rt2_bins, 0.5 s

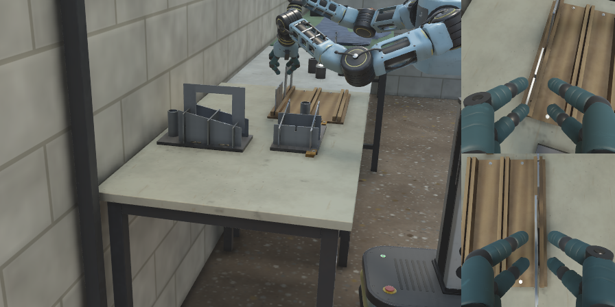R 550 -324 199, 5 47 -88, 99 -10 0, 21, tips 19 -19 131, 19 19 131, -19 19 131, -19 -19 131. L 559 -64 171, 9 -59 -80, -99 -16 0, 22, tips 18 19 131, 19 -19 131, -19 -19 131, -19 19 131. Base. Camera 452 1984 597, 13 -93 -35, -99 -14 1

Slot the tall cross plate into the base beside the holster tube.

0 128 128 128 128 128 128 205 128 128 128 128 128 128 128 128 128 128 128 128 136 91 106 127 129 84 204 128 128 128 128 128 128 128 128 128 128 128 128 128 128 128
